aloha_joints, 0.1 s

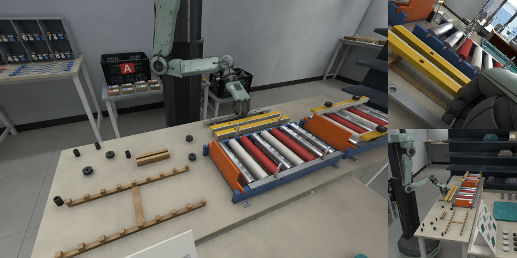R joints -80 -19 119 -36 -76 57, 252 315 26, 10 4 -99, 91 40 11, 13, tips 20 40 149, 30 72 150, 8 72 150, -13 48 79. Torso joints 720. Base. Camera 1017 83 487, -81 0 -59, -1 100 2
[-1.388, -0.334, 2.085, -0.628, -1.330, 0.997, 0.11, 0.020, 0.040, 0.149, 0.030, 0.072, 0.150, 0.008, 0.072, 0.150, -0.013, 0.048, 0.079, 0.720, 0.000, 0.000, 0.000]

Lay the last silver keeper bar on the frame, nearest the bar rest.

[-1.388, -0.334, 2.088, -0.628, -1.332, 0.996, 0.00, 0.023, 0.068, 0.139, 0.028, 0.059, 0.146, 0.007, 0.059, 0.144, -0.013, 0.048, 0.075, 0.720, 0.000, 0.000, 0.000]
